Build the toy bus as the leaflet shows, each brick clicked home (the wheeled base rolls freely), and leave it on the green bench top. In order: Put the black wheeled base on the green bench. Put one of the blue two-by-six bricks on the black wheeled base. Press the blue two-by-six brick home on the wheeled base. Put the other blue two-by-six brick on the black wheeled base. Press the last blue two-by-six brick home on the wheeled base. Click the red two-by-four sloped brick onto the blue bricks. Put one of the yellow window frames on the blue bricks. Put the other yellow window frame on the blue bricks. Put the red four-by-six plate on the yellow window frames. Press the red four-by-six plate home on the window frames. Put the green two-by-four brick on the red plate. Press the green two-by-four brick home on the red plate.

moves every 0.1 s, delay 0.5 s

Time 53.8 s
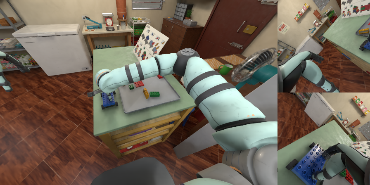C548 R462603337501600496469504595052t513507606i518572605m504571605e542540323 L404550309500600500528500404081t513510603i518411604m503411605e370535232 E483541

Ri500500501
Rt498502500m500502502
hold
R502515499t498501500
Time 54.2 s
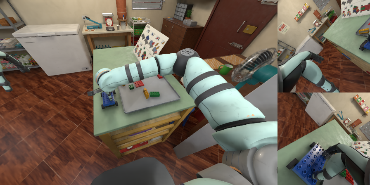C548 R462603338501600494470506595051t513508605i518573605m504572605e542540323 L404550309500600500528500404081t513510603i518411604m503411605e370535232 E483541

R502512499
R502508499
R502505499i501499500
R502501499t499500501m499502502
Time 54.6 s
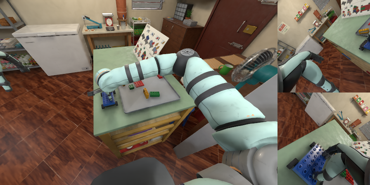C548 R462603338501600495470505595052t513508604i517573606m504572605e542540323 L404550309500600500528500404081t513510603i518411604m503411605e370535232 E483541

R502500498t501499500
R502499498t501498500m499502501
hold
Rm500502500
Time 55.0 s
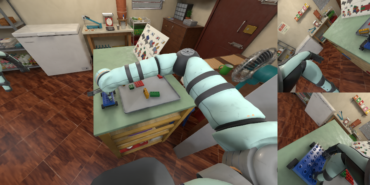C548 R462603337501600495470505595051t512508604i517573606m504572605e542540323 L404550309500600500528500404081t513510603i518411604m503411605e370535231 E483541

hold
Ri500499499m500501499
R502500499t501497500i499502499m500505499
R504495501t501491500i499509500m500511499
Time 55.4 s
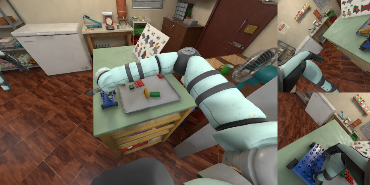C548 R463602336502600494469506595052t512508605i518572606m503572606e543539322 L404550308500600500528500404081t513510603i518411604m503411605e370535230 E483541

R507490504t500489500i499512500m500515499
R516490511m500509500
R526493519501500500500t500496500i500503500m500501500 L502498499
R537497528
